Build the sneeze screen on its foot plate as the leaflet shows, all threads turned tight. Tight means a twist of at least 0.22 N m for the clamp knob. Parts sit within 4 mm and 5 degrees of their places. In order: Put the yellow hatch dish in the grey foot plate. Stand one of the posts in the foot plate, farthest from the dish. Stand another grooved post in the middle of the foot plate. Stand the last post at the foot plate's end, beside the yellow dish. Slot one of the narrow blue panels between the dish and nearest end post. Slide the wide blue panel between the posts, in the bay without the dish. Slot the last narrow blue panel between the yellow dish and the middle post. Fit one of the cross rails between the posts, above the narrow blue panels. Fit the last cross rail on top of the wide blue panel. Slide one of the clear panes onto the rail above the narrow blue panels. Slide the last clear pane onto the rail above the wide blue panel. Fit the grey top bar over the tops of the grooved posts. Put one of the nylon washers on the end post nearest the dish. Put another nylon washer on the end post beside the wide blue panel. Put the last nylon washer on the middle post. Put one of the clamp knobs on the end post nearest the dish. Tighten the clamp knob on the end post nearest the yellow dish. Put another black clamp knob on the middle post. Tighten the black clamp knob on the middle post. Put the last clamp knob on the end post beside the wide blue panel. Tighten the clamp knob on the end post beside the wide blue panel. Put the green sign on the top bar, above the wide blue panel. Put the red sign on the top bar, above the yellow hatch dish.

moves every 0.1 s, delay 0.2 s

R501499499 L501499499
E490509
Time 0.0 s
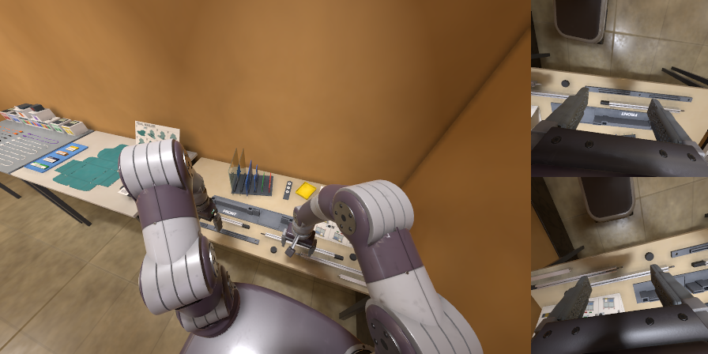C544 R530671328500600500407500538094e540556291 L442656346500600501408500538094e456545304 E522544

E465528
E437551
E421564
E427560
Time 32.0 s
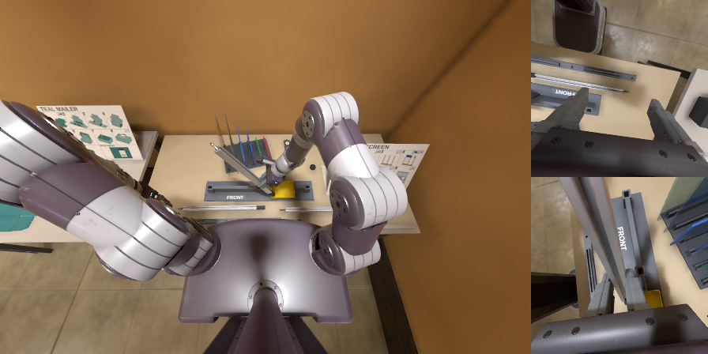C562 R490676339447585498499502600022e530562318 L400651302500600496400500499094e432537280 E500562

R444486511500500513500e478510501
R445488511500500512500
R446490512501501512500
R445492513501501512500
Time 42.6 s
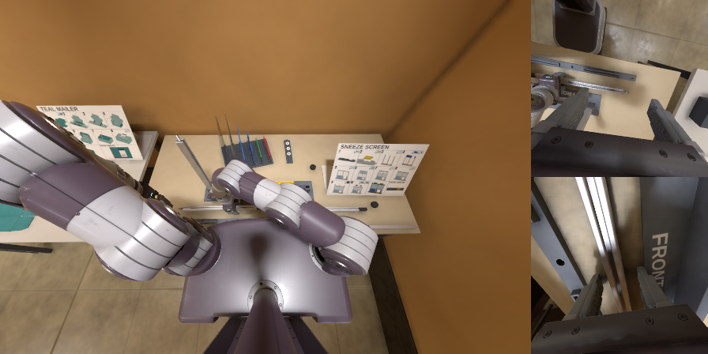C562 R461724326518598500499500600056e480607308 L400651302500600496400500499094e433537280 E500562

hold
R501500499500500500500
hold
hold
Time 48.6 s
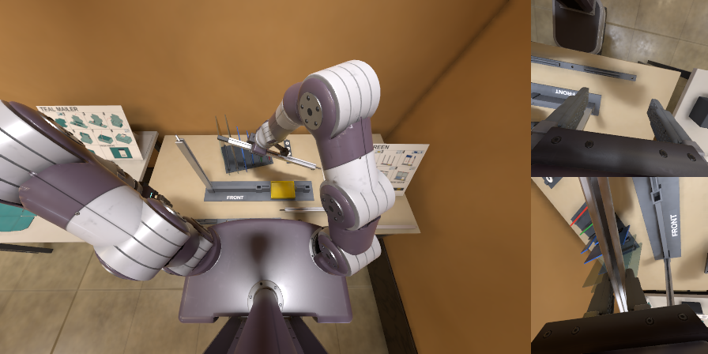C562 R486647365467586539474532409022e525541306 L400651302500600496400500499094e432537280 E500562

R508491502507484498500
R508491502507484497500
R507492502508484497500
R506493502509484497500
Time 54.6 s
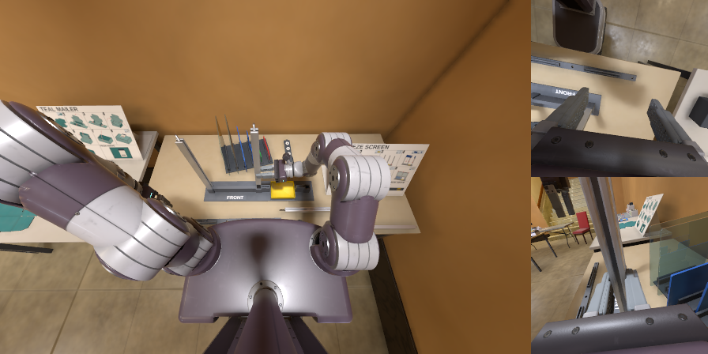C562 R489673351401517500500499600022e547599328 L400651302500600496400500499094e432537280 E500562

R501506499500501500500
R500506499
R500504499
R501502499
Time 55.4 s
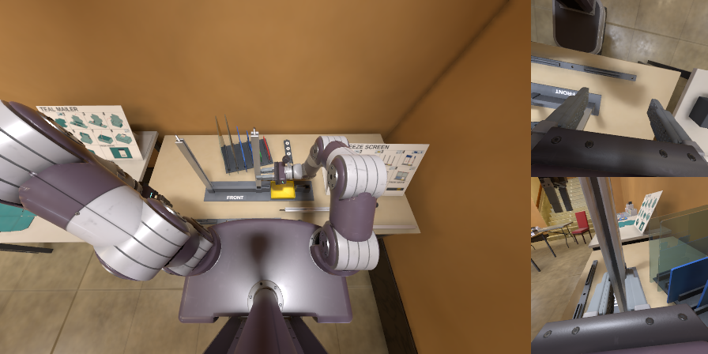C562 R489678351401517501500499600022e547603328 L400651302500600496400500499094e432537280 E500562

R501507499500500501500
R501510499
R501512499
R501512499
R500510499
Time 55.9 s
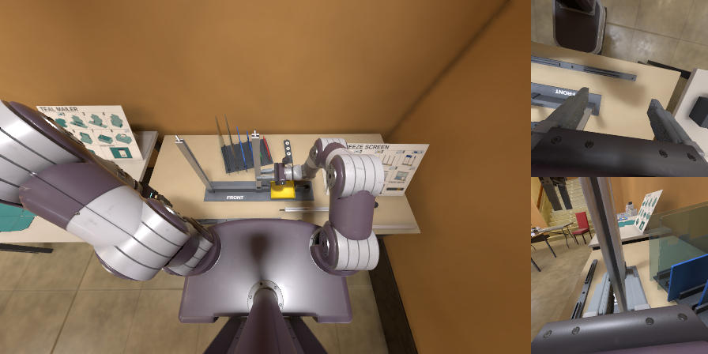C562 R489681351401516500500499600022e547606329 L400651302500600496400500499094e432537280 E500562

R500508499
R501506499
R501503499
hold
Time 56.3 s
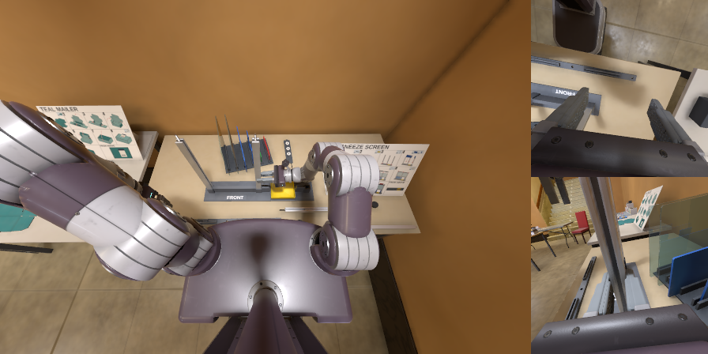C562 R489686351401516500500499600022e547611329 L400651302500600496400500499094e432537280 E500562

hold
R500503499500500499528
hold
hold
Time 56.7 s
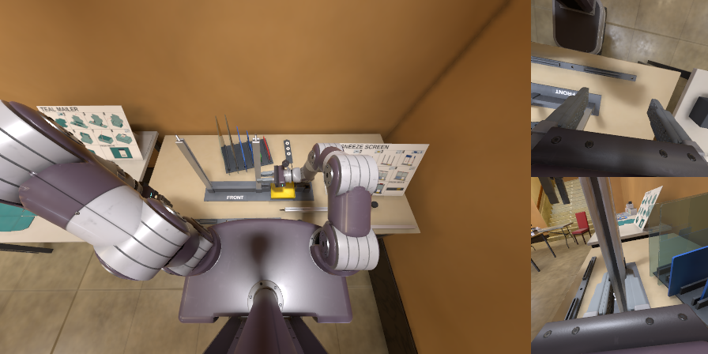C562 R489686351401515501500499600022e547612330 L400651302500600496400500499094e432537280 E500562

hold
R505497498
R513495498
R522494499
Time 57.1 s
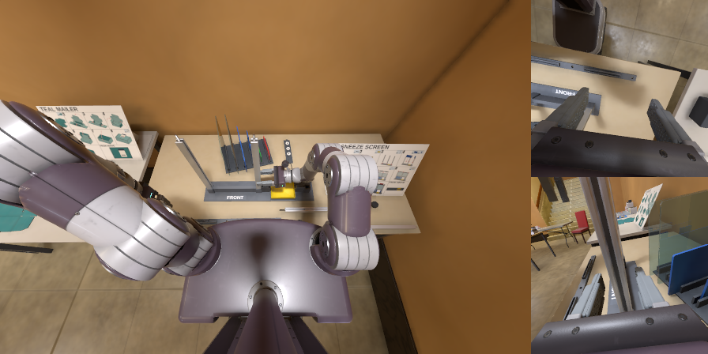C562 R489687351401516500500499600050e547612329 L400651302500600496400500499094e432537280 E500562

R529494499
R531496498500500497506
R529500496500500493500
R527505494500500488500
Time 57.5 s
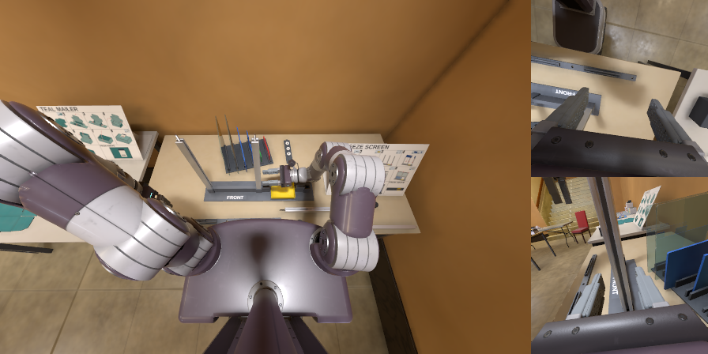C562 R497685351401517501501499600050e553610329 L400651302500600496400500499094e432537280 E500562

R525509492500499485500
R524511490500499483500
R524512490500500482500
R525513489500500481500
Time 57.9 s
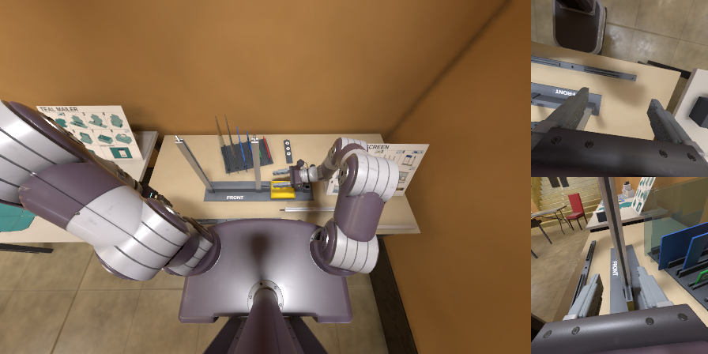C562 R509687349405532501501499600056e560604327 L400651302500600496400500499094e432537280 E500562

R525513489500500481500
R525512489500500481500
R525512489501500481500
R526512488501500481500
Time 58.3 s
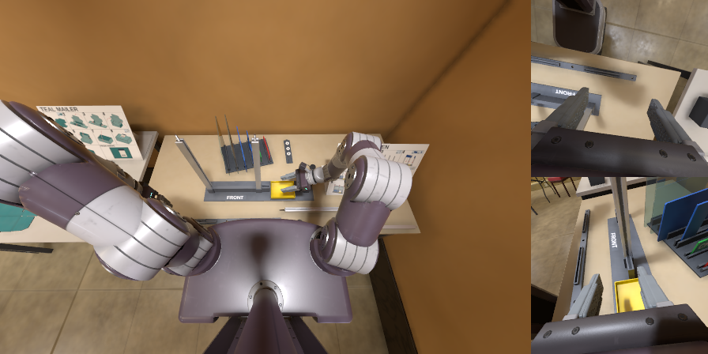C562 R520693345417556502501499600056e563595323 L400651302500600496400500499094e432537280 E500562

R527511488500500481500
R527510488500500481500
R528509489500500481500e495487488
R528509488500500481500e494490486
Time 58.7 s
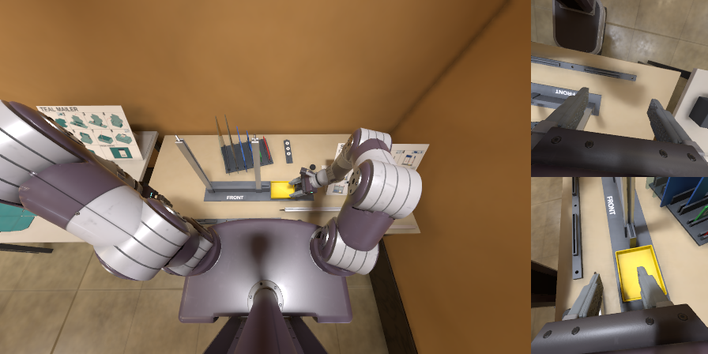C562 R531698340435576503502498600056e564588320 L400651302500600496400500499094e432537280 E500562

R528509488500500481500e493491488
R528508488500500481500e494491491
R529507488500500481500e495494494
R529506489499499481500e496493499 Le498500501
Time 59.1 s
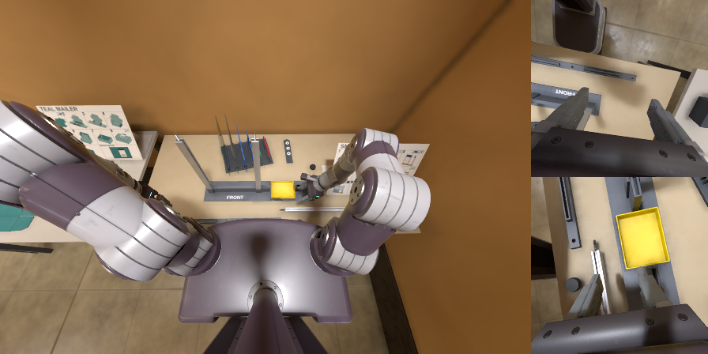C562 R543702335458591503502497600056e562583315 L400651302500600496400500499094e432537280 E500562

R529505488499499481500e497494505 Le500501500
R530504489499500481500
R530503489499500481500
R529503489500500481500
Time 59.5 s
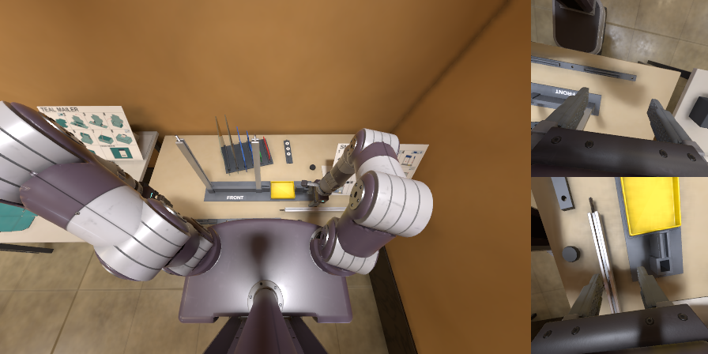C562 R556706330485599502500498600056e561581314 L400652302500600496400500499094e432538280 E500562

R529502489500500481500
R526501489499500483500
R521500491498500486500
R514499494499500491500
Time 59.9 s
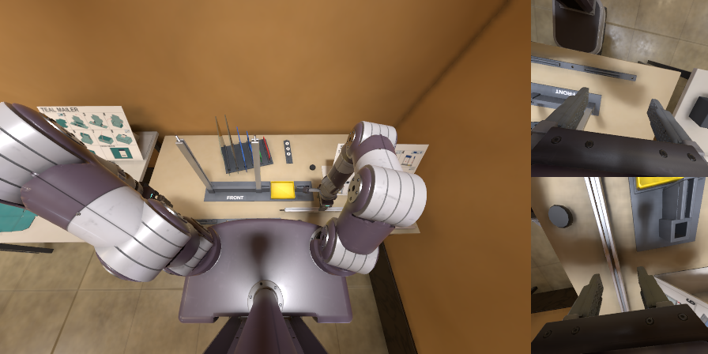C562 R569707326512599502500498600056e561581319 L400652302500600496400500499094e432538280 E500562

hold
R502499499500500498500
hold
hold
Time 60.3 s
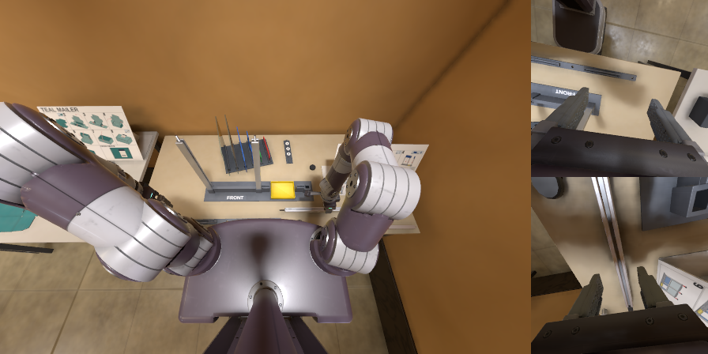C562 R575707323525597500500500600056e560582322 L400652302500600496400500499094e432538280 E500562

R502507501500499500500
R504516502
R507522502500499500500
R508525502
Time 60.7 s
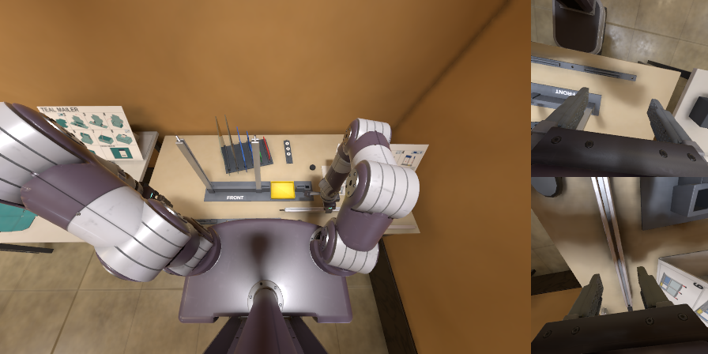C562 R576708324526597500500500600056e561583323 L400652302500600496400500499094e432538280 E500562

R507525500
R506521499
R504514499
R502508500
